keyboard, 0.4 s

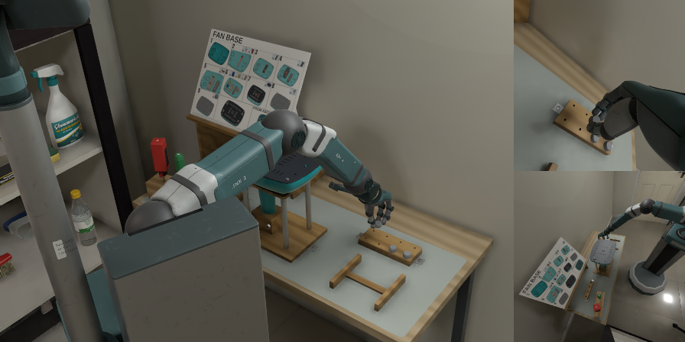R 259 1093 1394, 0 100 0, 72 0 69, 15, tips 16 31 124, 21 60 125, 4 61 125. Base. Camera 1194, -4 54 84, 100 7 0

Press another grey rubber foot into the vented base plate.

> a32 r84 w13 q3 x15 thumb 0 3 -1 index 0 -2 -1
